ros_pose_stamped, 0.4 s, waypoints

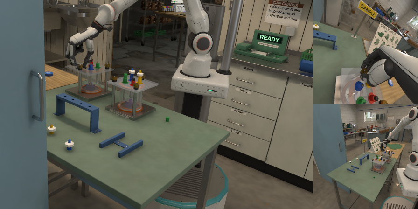R 314 -560 168, 0 0 -100, 55 -83 0, 16, tips 21 47 176, 34 85 177, 9 85 178, -14 61 80, -31 59 72. Base. Camera 1745 91 611, -92 -16 -37, -21 97 11
pose: {position: {x: 0.3143, y: -0.5602, z: 0.1684}, orientation: {x: 0.958, y: 0.288, z: -0.003, w: 0.001}}
gripper: {position: 0.0161}
thumb: {thumb_x: 0.0206, thumb_y: 0.0475, thumb_z: 0.1757}
index: {index_x: 0.0343, index_y: 0.0847, index_z: 0.1773}
middle: {middle_x: 0.0086, middle_y: 0.0850, middle_z: 0.1776}
ring: {ring_x: -0.0143, ring_y: 0.0612, ring_z: 0.0796}
little: {little_x: -0.0310, little_y: 0.0591, little_z: 0.0724}
base: {forward: 0.0000, left: 0.0000, turn_left: 0.000}

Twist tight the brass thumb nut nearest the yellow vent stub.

pose: {position: {x: 0.3150, y: -0.5605, z: 0.1704}, orientation: {x: 0.959, y: 0.283, z: -0.003, w: 0.001}}
gripper: {position: 0.0186}
thumb: {thumb_x: 0.0206, thumb_y: 0.0464, thumb_z: 0.1758}
index: {index_x: 0.0343, index_y: 0.0857, index_z: 0.1773}
middle: {middle_x: 0.0087, middle_y: 0.0867, middle_z: 0.1779}
ring: {ring_x: -0.0145, ring_y: 0.0617, ring_z: 0.0792}
little: {little_x: -0.0304, little_y: 0.0589, little_z: 0.0729}
base: {forward: -0.0002, left: 0.0000, turn_left: 0.000}
